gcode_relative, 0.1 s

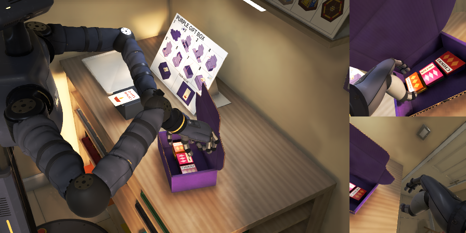R 530 -263 282, 10 1 -99, 99 3 10, 39, tips 15 20 124, 24 73 125, 6 74 125, -10 40 66, -22 39 60. L 538 17 76, 0 -1 -100, -100 -3 0, 62, tips 15 -8 124, 24 -85 125, 6 -85 125, -10 -40 66, -21 -40 59. Base. Camera 264 -1206 1178, 16 77 -62, 98 -20 0

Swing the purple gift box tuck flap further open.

T1 G91 G1 X0.5 Y-0.1 Z8.9 A0.0 B0.0 C0.0 S38.4
T2 G91 G1 X-0.4 Y-0.2 Z8.6 A0.0 B0.0 C0.0 S62.2
